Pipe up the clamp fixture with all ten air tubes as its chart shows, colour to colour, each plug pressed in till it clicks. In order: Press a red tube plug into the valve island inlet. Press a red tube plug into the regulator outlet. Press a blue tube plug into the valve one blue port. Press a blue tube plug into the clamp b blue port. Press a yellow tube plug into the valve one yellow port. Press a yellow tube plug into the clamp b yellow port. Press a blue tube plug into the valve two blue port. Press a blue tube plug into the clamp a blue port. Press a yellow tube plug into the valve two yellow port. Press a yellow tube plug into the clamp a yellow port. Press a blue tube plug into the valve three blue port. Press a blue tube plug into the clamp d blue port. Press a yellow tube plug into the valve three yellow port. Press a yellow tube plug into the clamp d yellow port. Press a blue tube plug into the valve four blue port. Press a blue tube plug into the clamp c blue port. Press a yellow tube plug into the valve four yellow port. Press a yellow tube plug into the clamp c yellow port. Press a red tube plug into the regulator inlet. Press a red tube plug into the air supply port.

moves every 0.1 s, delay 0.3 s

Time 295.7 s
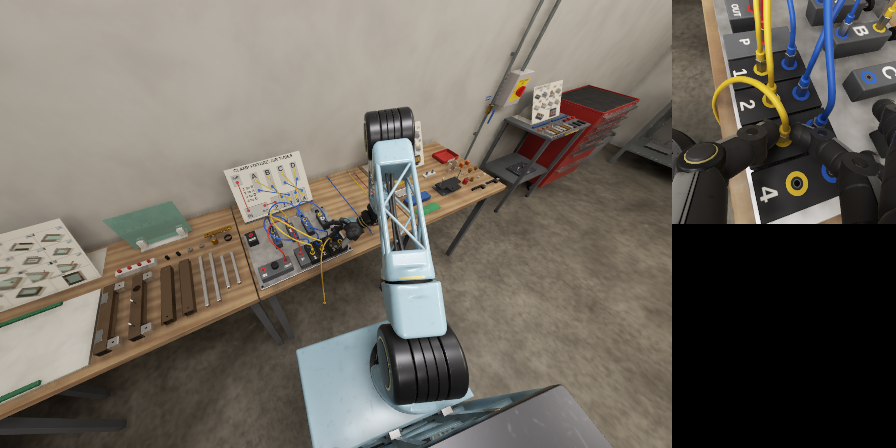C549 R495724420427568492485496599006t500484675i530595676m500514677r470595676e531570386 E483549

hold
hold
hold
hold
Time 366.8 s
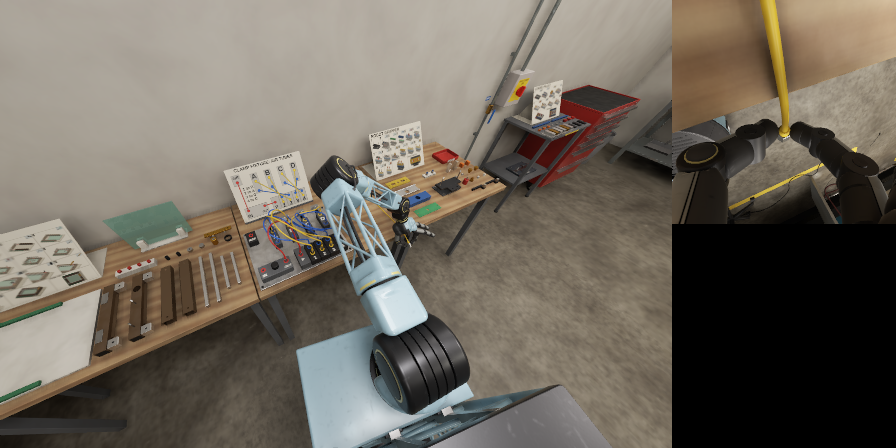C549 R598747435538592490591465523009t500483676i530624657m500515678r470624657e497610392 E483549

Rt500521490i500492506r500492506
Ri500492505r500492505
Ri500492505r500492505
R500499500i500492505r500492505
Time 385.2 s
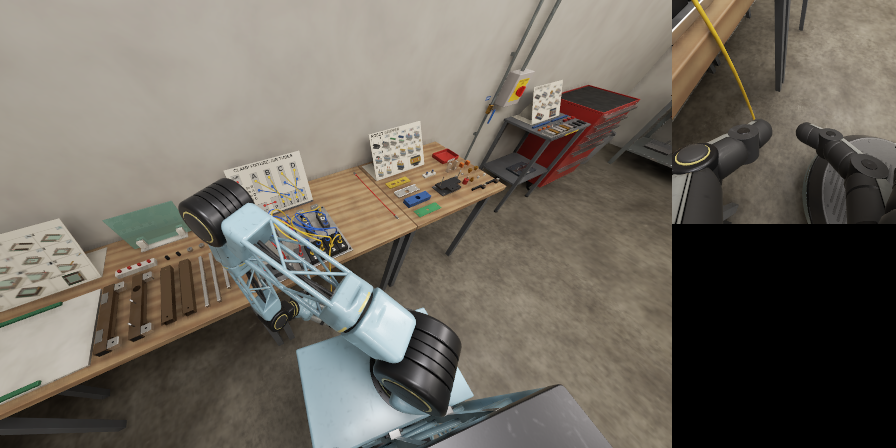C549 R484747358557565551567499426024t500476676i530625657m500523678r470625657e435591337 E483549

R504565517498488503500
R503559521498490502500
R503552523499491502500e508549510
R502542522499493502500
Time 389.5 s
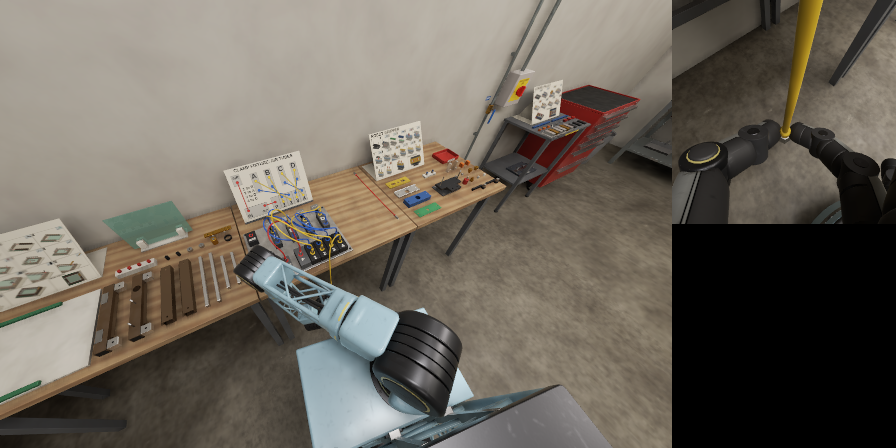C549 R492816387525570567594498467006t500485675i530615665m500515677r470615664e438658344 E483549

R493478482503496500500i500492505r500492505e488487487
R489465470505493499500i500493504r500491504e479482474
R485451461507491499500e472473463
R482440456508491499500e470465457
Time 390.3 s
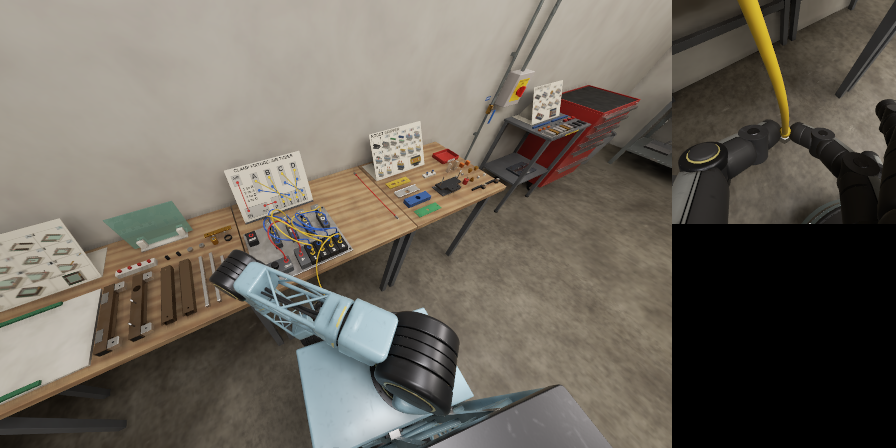C549 R485795371516564575598499480006t500485675i530597676m500515677r470595676e427646330 E483549

R490452498498513501500e503434496
R491454502497515501500e510433503
R492455505496515501500
R492455505496516501500
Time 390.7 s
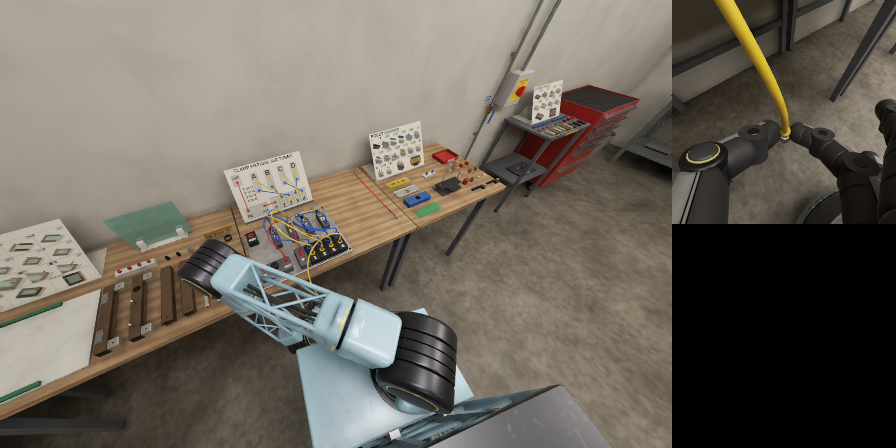C549 R479771363520563575596500474006t500485675i530597676m500515677r470595675e422620323 E483549

R493454506496517502500
R493454506496517502500
R494453507496517502500
R496451509496518503500
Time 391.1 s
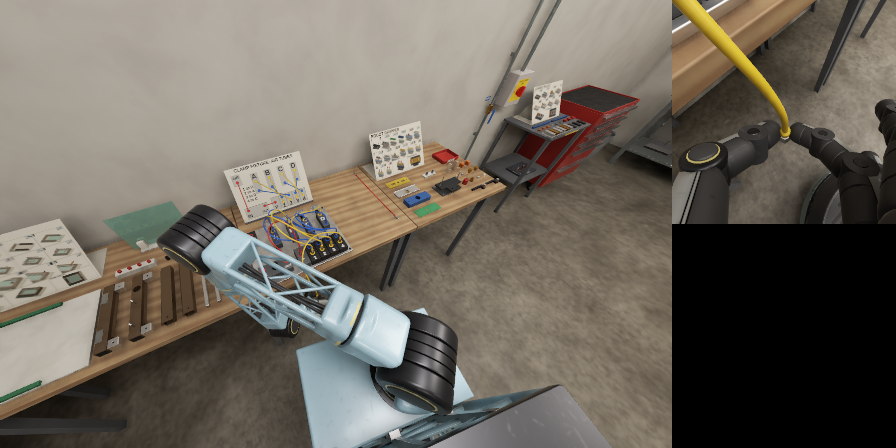C549 R476752364534567566589500454006t500485675i530597676m500515677r470595675e428593325 E483549

R500449512496520504500
R503447514496521504500
R508445516496523504500
R513442519496526504500
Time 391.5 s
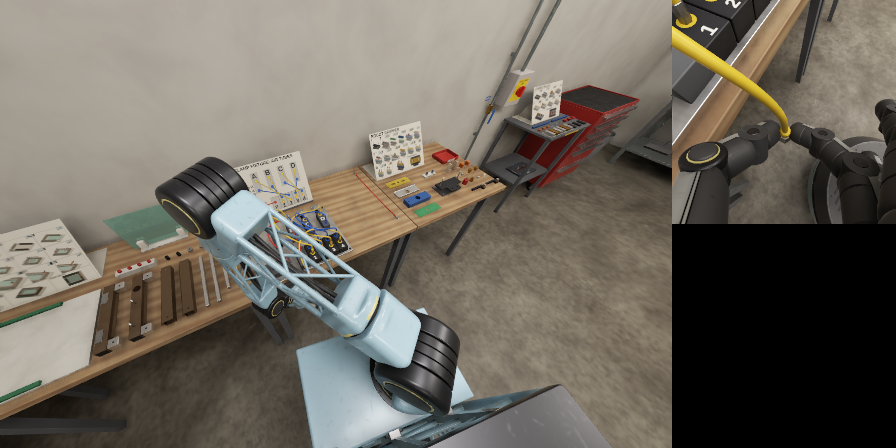C549 R474732366545572552575500434006t500485675i530597676m500515677r470595675e443567329 E483549

R518440522496527505500
R521437525497529506500
R524435526498530506500
R524433530498533507500
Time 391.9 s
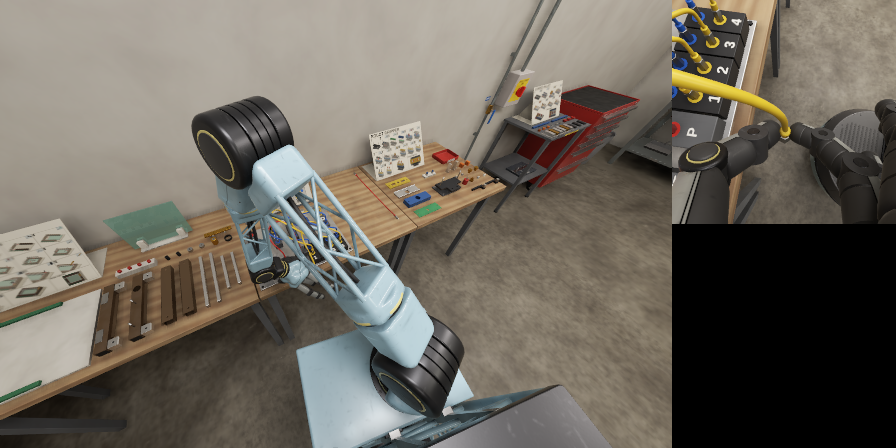C549 R477710372554578532550500414006t500485675i530597676m500515677r470595675e467544336 E483549

R523432536499536508500
R517437544500539509500
R510445550501540509500
R502454556502541508500
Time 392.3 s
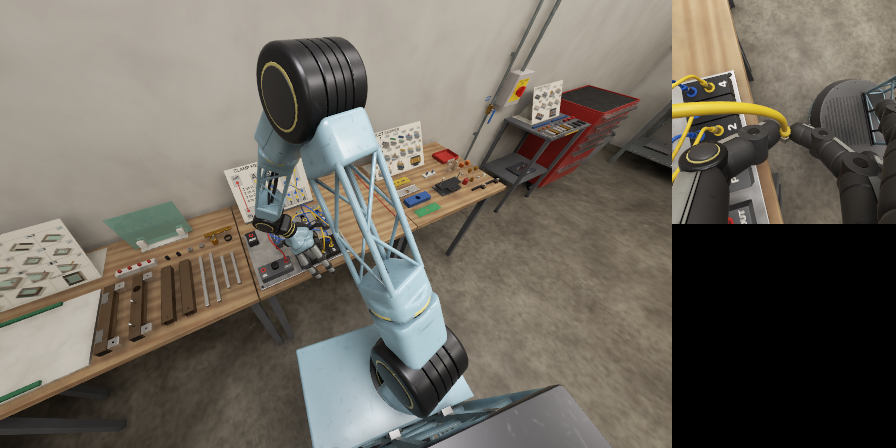C549 R485686380555583510516501401006t500485675i530597676m500515677r470595675e494527336 E483549

R497461560503541508500
R491471559504541506500
R487479554503542503500
R481490547501542501500
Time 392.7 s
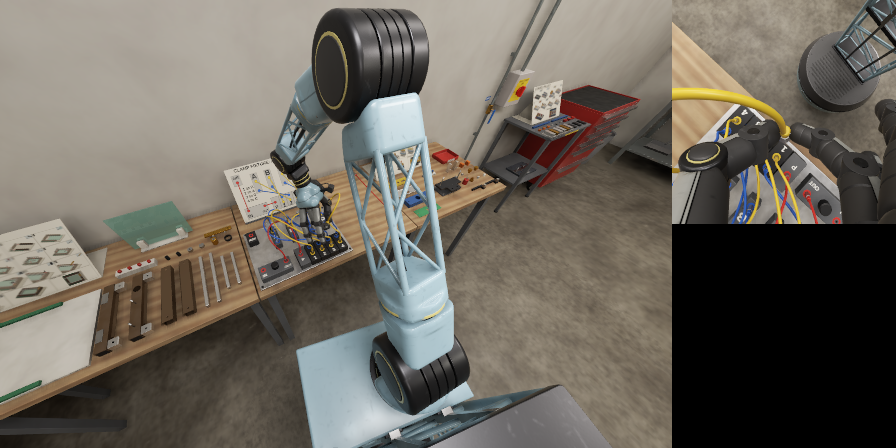C549 R491659400539590481455500411006t500485675i530597676m500515677r470595675e509523338 E483549

R476500541498542500500
R473507536496542499500
R472510535495543499500
R472511533495543500500
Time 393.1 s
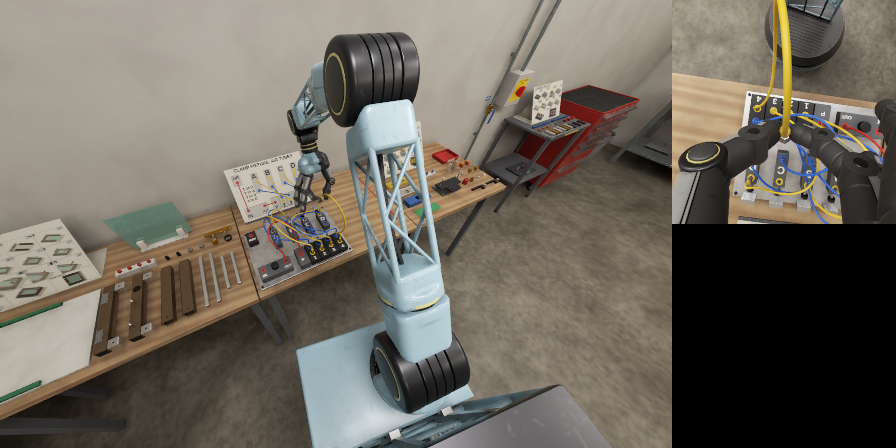C549 R485650422518593467412500452006t500485675i530597676m500515677r470595675e510531350 E483549

R473511532495542502500
R475514531495542503500e502525521
R479518530493542504500e505522519
R486524528492541507500e514519519
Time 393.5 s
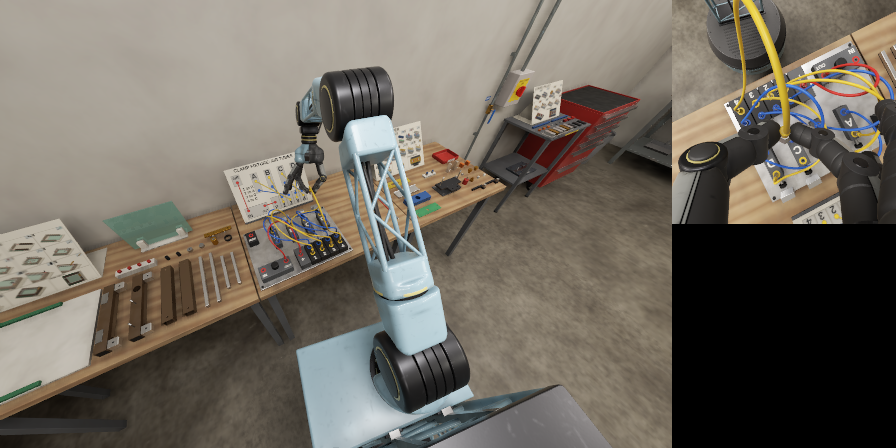C549 R473653436496590457401501512006t500485675i530597676m500515677r470595675e507545364 E483549

R494530526491541510500e522515518
R500536523491539512500
R502539521493535512500
R502544516495528510500
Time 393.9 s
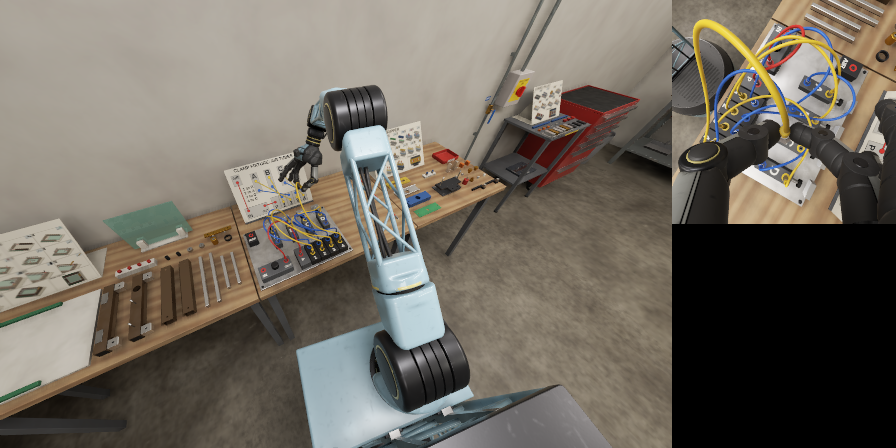C549 R463660448467585459424501565006t500485675i530597676m500514677r470595675e509555373 E483549

R502547511498521508500
R501550506499512505500
R501551504500506502500e503528516
R499551504e498531516
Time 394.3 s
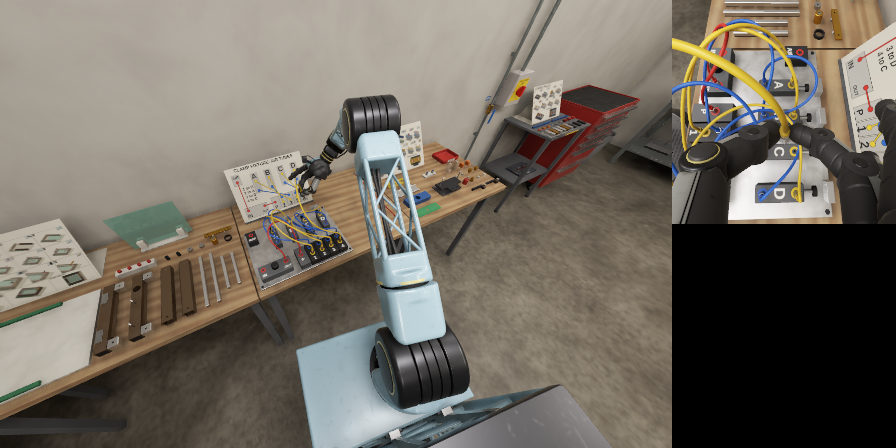C549 R462676456438574474463502593006t500485675i530597676m500514677r470595675e519561380 E483549

R495548504e497532515
R493540505e496530513
R491533507e494527510
R491522506
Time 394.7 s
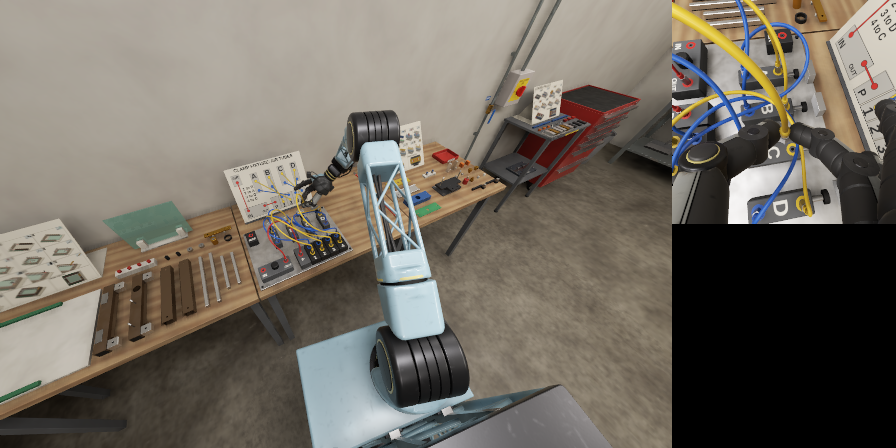C549 R461697458432571480473502596006t500485675i530597676m500514677r470595675e521573386 E483549

R492514504
R496506503
hold
R500500500
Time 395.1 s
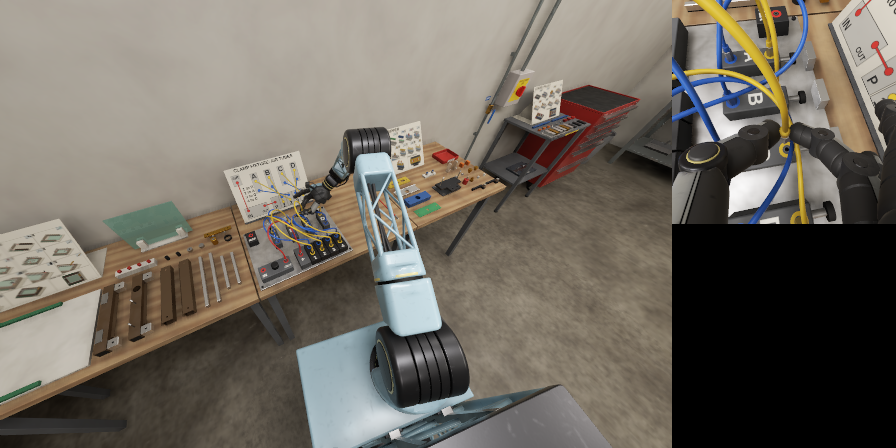C549 R458712461432571480473502596006t500485675i530597676m500514677r470595675e519585391 E483549

hold
hold
R501502500
R502505501
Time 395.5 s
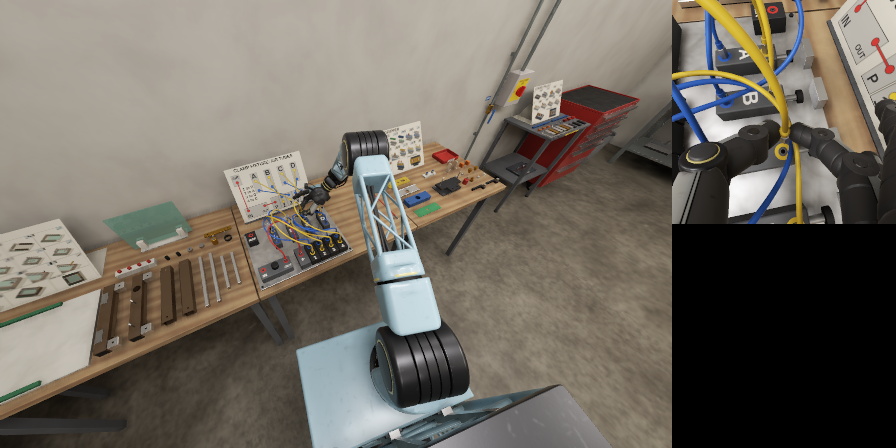C549 R457713462432571480473501596006t500485675i530597676m500514677r470595675e518586392 E483549

R504510501499500501500
R506514502
R506515502
R504513501
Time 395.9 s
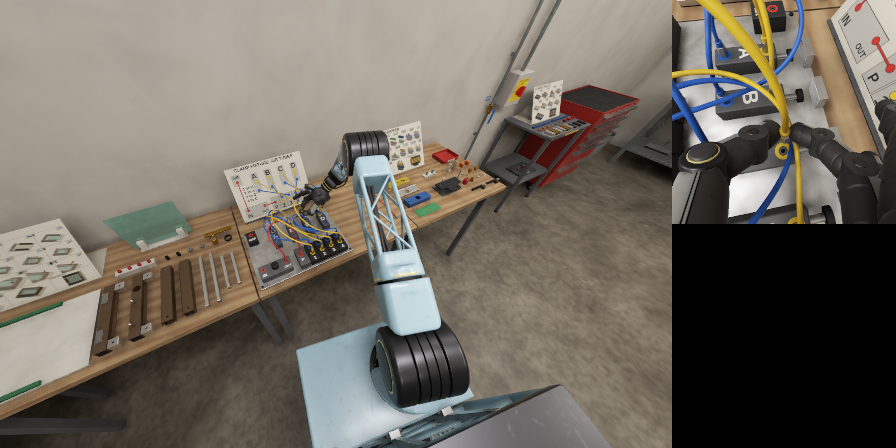C549 R457714462432571481473501596006t500485675i530597676m500514677r470595675e518587392 E483549

R502511500
R501510501
R501510500
R500510500
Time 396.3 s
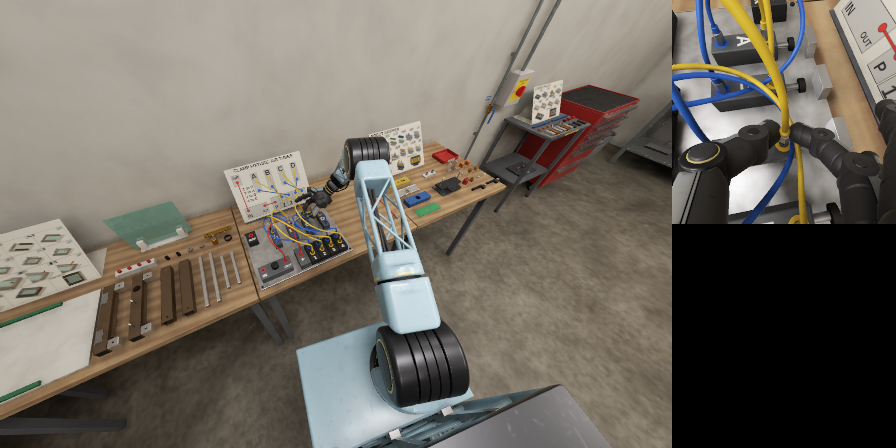C549 R459720462432570480473502596006t500486675i530597676m500514677r470595675e520592394 E483549

R500510500
R500510500
R499507500499500500500
hold
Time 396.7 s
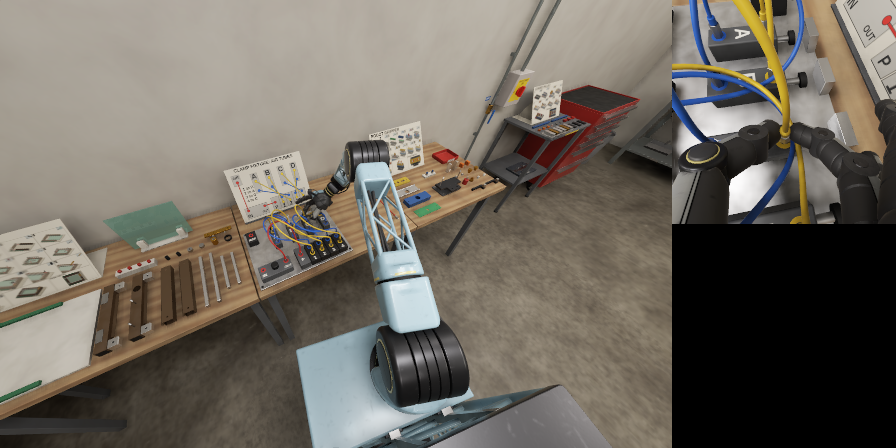C549 R459723463431570480473502596006t500486675i530597676m500515677r470595675e520595395 E483549

R499507500
hold
Ri500499500r500499501
R499505500t500519491i500504498m500471485r500504499
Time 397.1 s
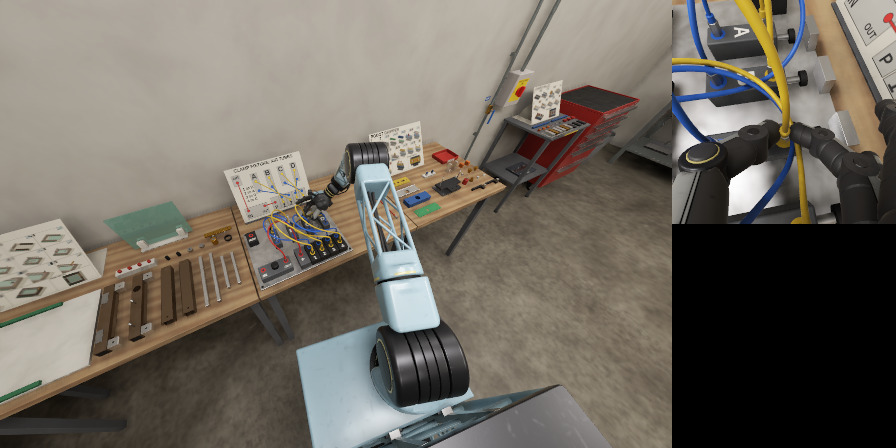C549 R459724463431570479473502596006t500485675i530597676m500514677r470595675e520596395 E483549

R499503500t500506496i500515491m500487494r500517491
R499502500t500494500i500517490m500503500r500521487
Rt500491501i500521485m500507501r500524484
R500502499t500491501i500515488m500509501r500516488
Ri500511491m500508502
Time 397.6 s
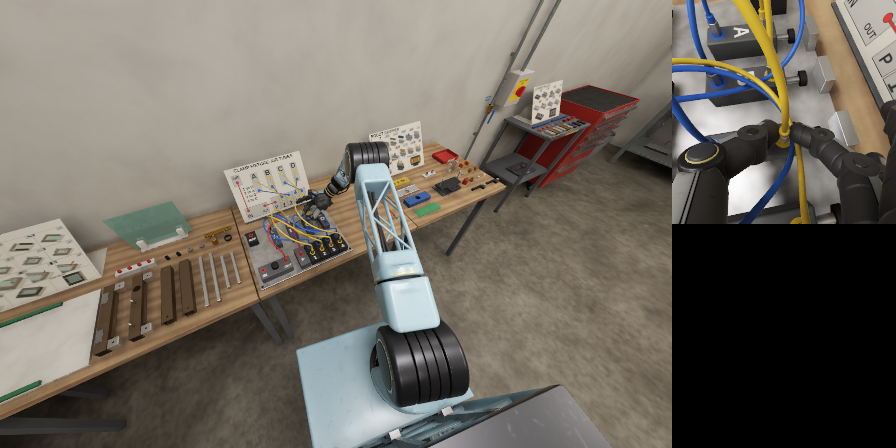C549 R459724463431570479473502596007t500484675i530605671m500514677r470605671e520596395 E483549

Rt500498500m500506501
Rm500503501
Rt500501500m500499500
hold
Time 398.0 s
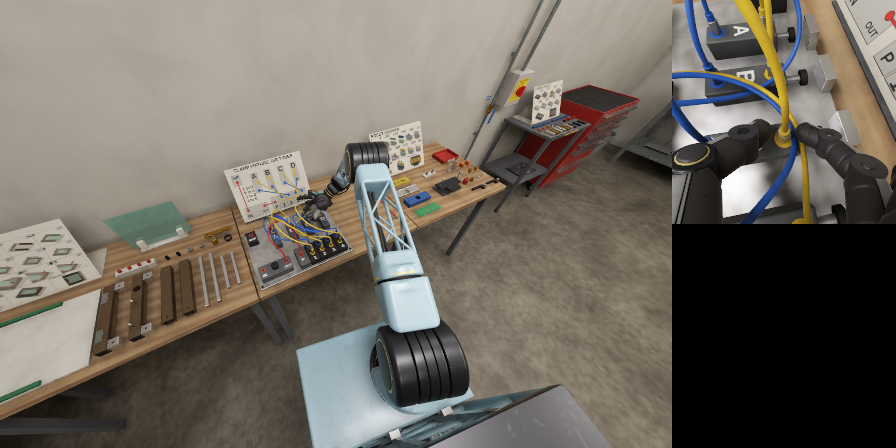C549 R459724463431570479473502596024t500475676i530623658m500523678r470624658e520596395 E483549

hold
Rm500498500
hold
R501499500m500499500
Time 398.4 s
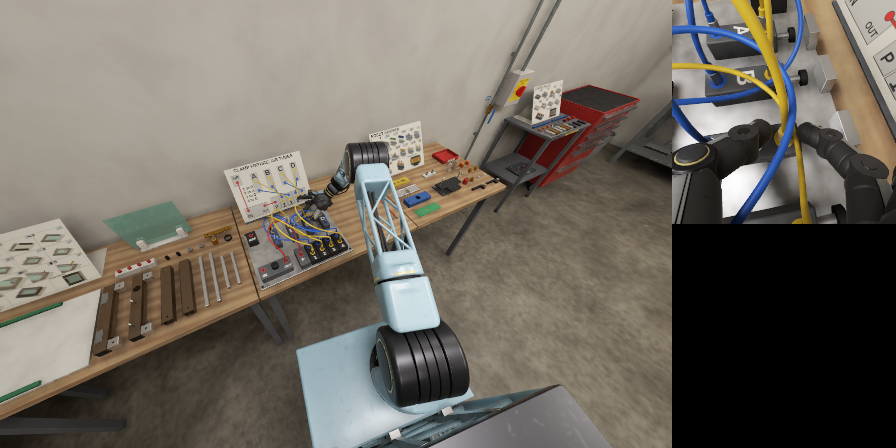C549 R459724463431570479473502596024t500476676i530624657m500523678r470624657e520596395 E483549

R502498501
R504494501
R507490502500500499500
R510483504501500498500
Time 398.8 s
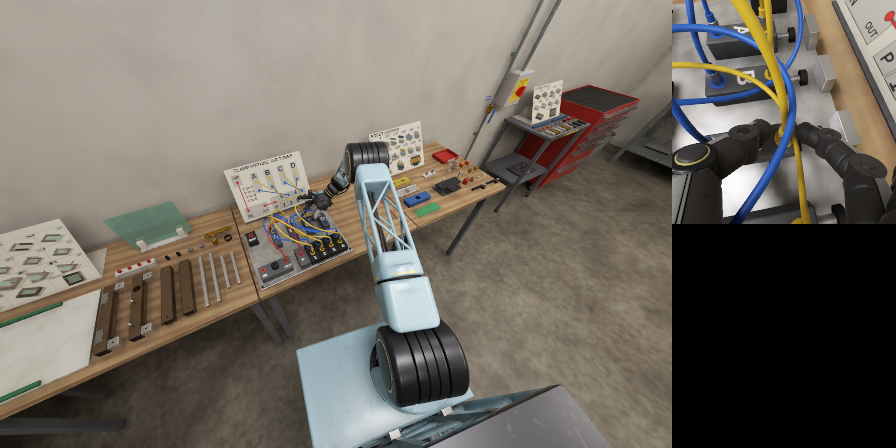C549 R459724463431570479473502596023t500476676i530624657m500522678r470624657e520596395 E483549

R511474506502500497500e498478493
R511465507502500495500e493472490
R510457507503499493500e491465486
R511451508504499491500e489461483
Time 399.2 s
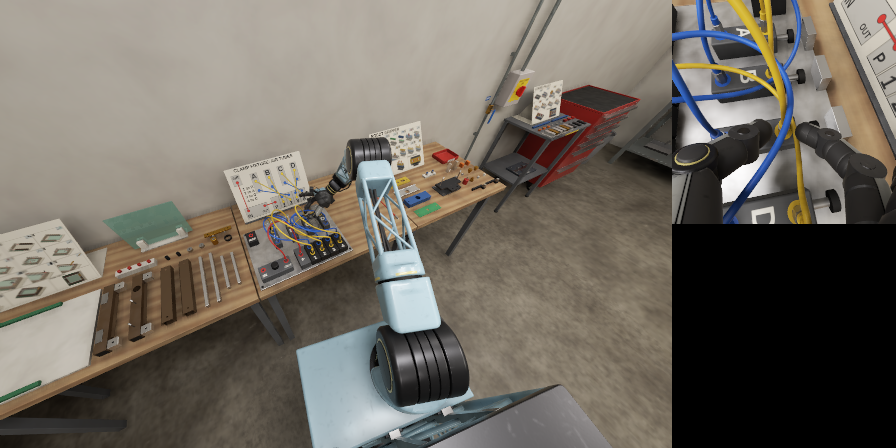C549 R463719464433571480474502596023t500476676i530624657m500522678r470624657e521592394 E483549

R512447509504500490500e486460480
R513446509503500489500t500499500m500501500
R516449509503499488500
R522458511502499491500
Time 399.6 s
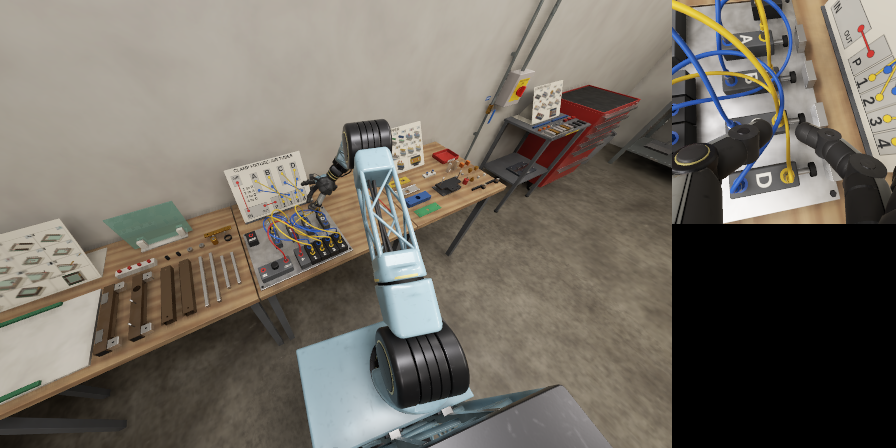C549 R468700467441579484474500596023t500476676i530624657m500522678r470624657e518578388 E483549

R530474512500499498500
R537492514498500505500
R543511515496500512500
R540523513495500516500
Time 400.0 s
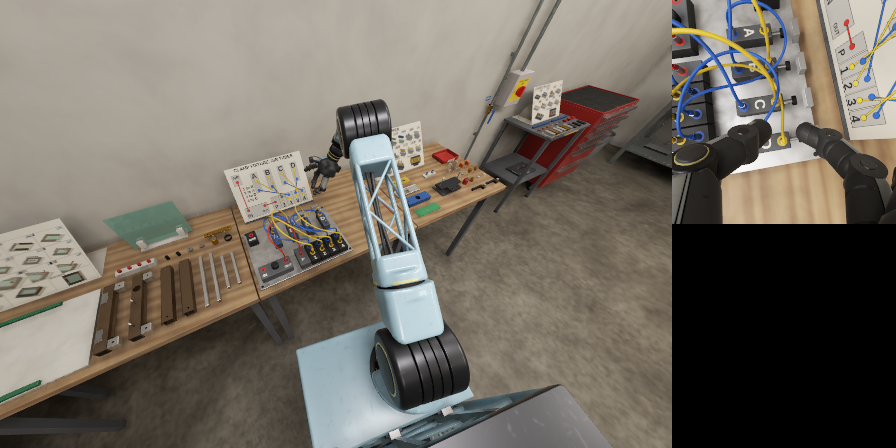C549 R476681472451586487474500596024t500475676i530624657m500523678r470624657e515564381 E483549

R532532510496500515500
R519537506497500511500e525542519
R504540501498500507500
R494541499
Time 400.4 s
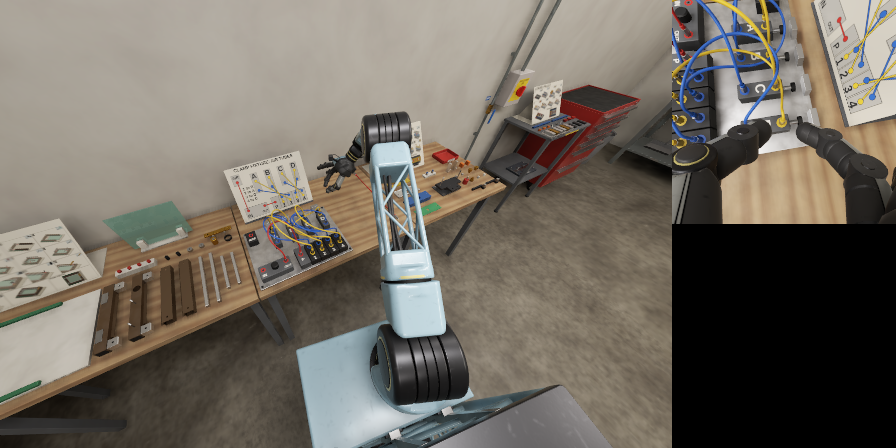C549 R492686477438577483473500596024t500475676i530624657m500523678r470624657e529573387 E483549

R491539498
R490534496
R489527496
R491519497
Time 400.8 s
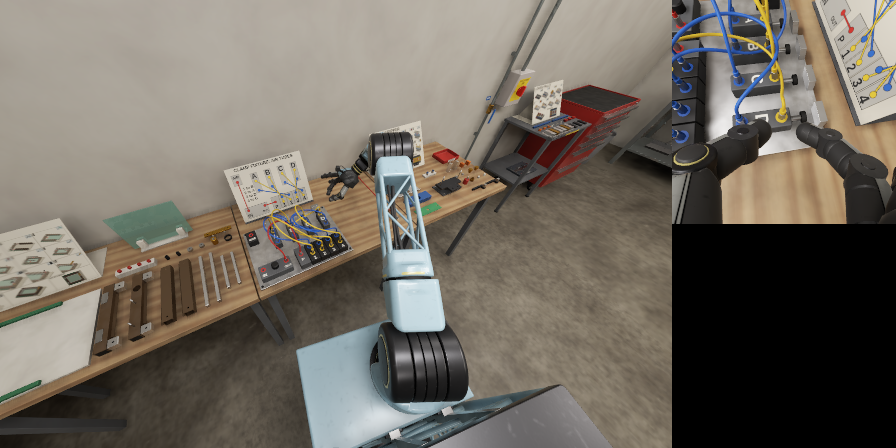C549 R493702477432571480473501596024t500475676i530624657m500523678r470624657e536588394 E483549

R493513498
R496507499
hold
hold
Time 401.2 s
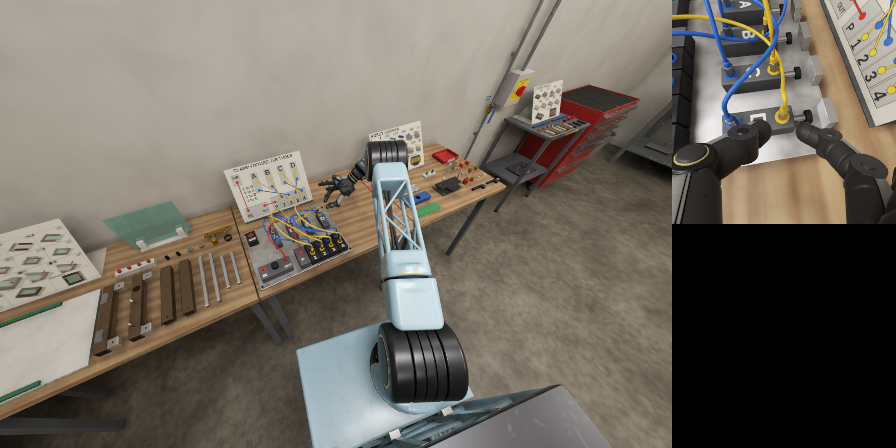C549 R489712476432571481473500596024t500475676i530624657m500523678r470624657e535596396 E483549

hold
R497503499
R494506498
R490510497
R488512497
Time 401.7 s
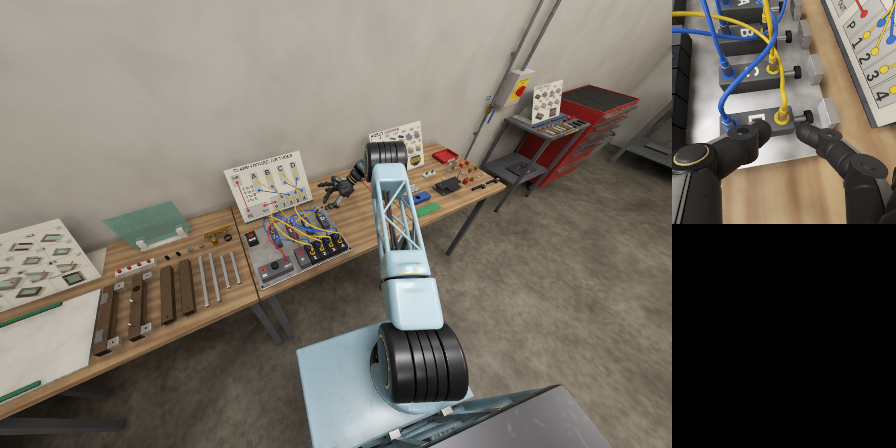C549 R488714476432571481473500596024t500475676i530624657m500523678r470624657e534596396 E483549

R487513496
R489511497
R491510497e492505501
R492509497
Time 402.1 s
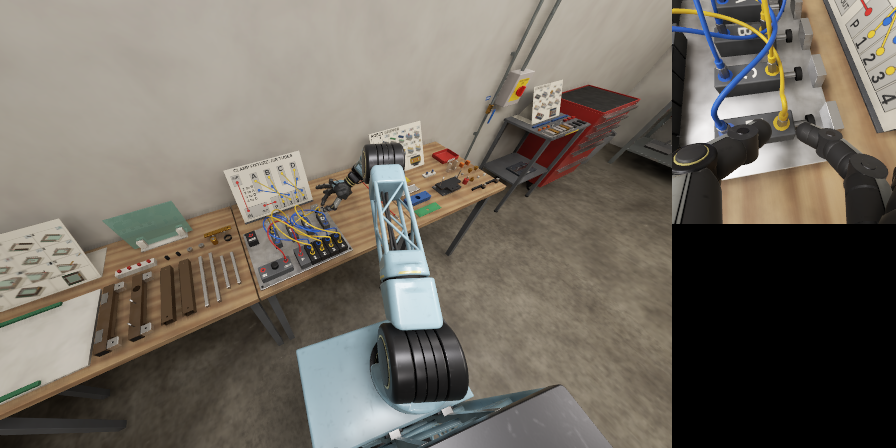C549 R485718475432571481473500596024t500475676i530624657m500523678r470624657e532598397 E483549

R493507498
R496504499
hold
R499500499
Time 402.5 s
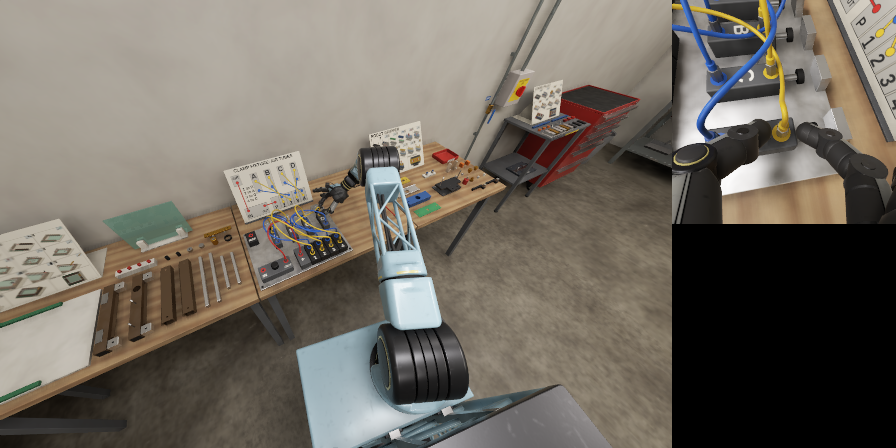C549 R480722474432571481473500596024t500475676i530624657m500523678r470624657e530601397 E483549

hold
hold
Rt500501500m500498500
Rt500505500m500494500
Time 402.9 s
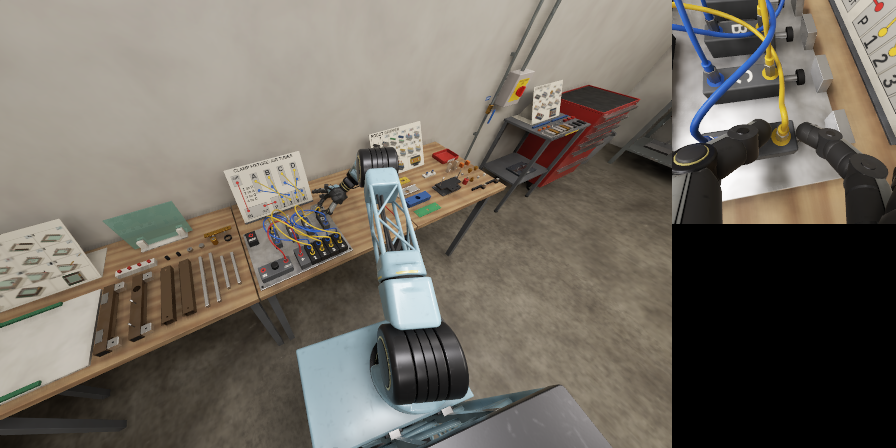C549 R479724474432571481473500596024t500475676i530624657m500523678r470624657e529602397 E483549

hold
Rt500505500m500494500
Rt500505500m500494500
Rt500505500m500494500
Rt500502500m500499499
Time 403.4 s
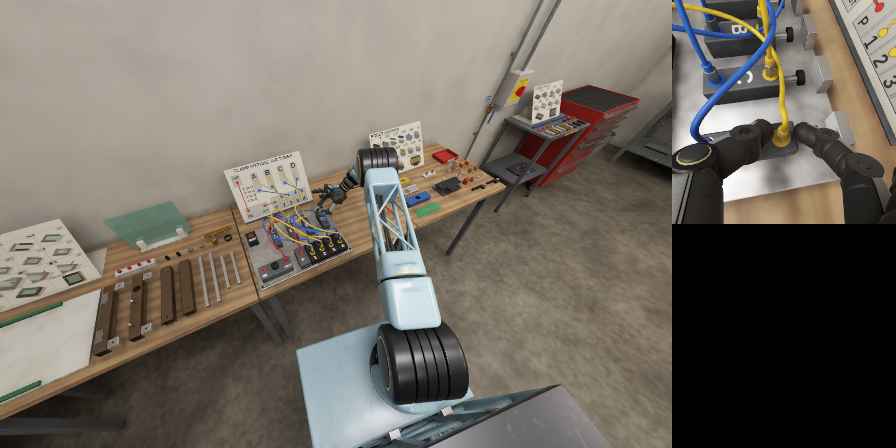C549 R479724474432571481473500596017t500478676i530624657m500518678r470624657e529602397 E483549

R500500500t500508497i500497503m500486494r500497502
Rt500516492i500494505m500473486r500493506
Rt500523488i500493506m500463479r500493506
Ri500492506m500465480r500492506
